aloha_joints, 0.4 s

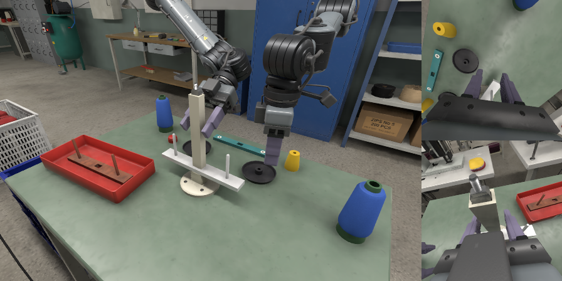R joints 45 5 -112 68 38 -72 82, 527 14 921, 84 -13 -52, -16 -99 0, 54. L joints 12 0 -5 75 -18 -88 -57, 497 191 881, 0 0 -100, 98 19 0, 41. Torso joints 616. Base. Camera 929 255 1171, -76 -38 -52, -45 90 -1
[0.217, -0.005, -0.080, 1.317, -0.307, -1.532, -0.992, 0.43, 0.788, 0.087, -1.963, 1.188, 0.671, -1.257, 1.438, 0.58, 0.616, 0.000, 0.000, 0.000]

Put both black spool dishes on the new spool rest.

[0.187, -0.011, -0.082, 1.371, -0.311, -1.557, -0.986, 0.43, 0.823, 0.074, -2.081, 1.281, 0.785, -1.372, 1.420, 0.58, 0.616, 0.000, 0.000, 0.000]
